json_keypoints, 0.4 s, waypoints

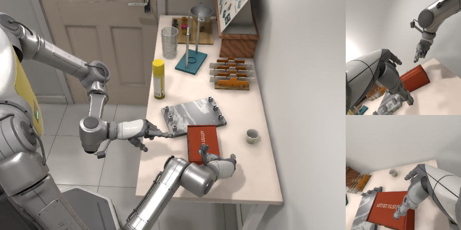R 654 -268 116, 23 82 -53, 88 -41 -25, 72, tips 9 -9 133, 16 110 135, 7 47 80, -11 43 72. L 471 -154 131, 64 -21 -74, -71 23 -67, 73, tips 9 10 133, 16 -112 134, 7 -47 80, -11 -43 71. Base. Camera 262 -780 1011, 27 61 -74, 92 -39 0
{"right": {"points": [626.5, -366.6, 179.4, 614.0, -249.6, 127.9, 694.4, -287.1, 104.8], "thumb": [8.9, -9.1, 133.3], "index": [16.0, 110.3, 134.9], "middle": [7.0, 47.1, 80.2], "ring": [-10.5, 43.0, 71.6]}, "left": {"points": [394.8, -129.4, 220.1, 438.3, -143.4, 99.7, 504.3, -164.7, 162.3], "thumb": [8.7, 10.3, 132.9], "index": [15.9, -111.8, 134.3], "middle": [7.2, -46.9, 80.1], "ring": [-10.8, -43.2, 70.8]}, "base": [0.0, 0.0, 0.000]}

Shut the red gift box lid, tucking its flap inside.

{"right": {"points": [600.0, -393.1, 236.2, 586.3, -275.6, 185.1, 668.6, -313.8, 161.3], "thumb": [8.9, -10.4, 133.2], "index": [15.8, 112.3, 134.7], "middle": [7.0, 47.2, 79.0], "ring": [-10.5, 43.0, 71.8]}, "left": {"points": [383.4, -112.9, 239.9, 427.8, -127.2, 119.9, 493.3, -148.2, 182.9], "thumb": [8.7, 9.6, 133.0], "index": [15.9, -111.7, 134.4], "middle": [7.1, -47.1, 79.7], "ring": [-10.8, -43.7, 69.8]}, "base": [0.0, -0.3, 0.000]}
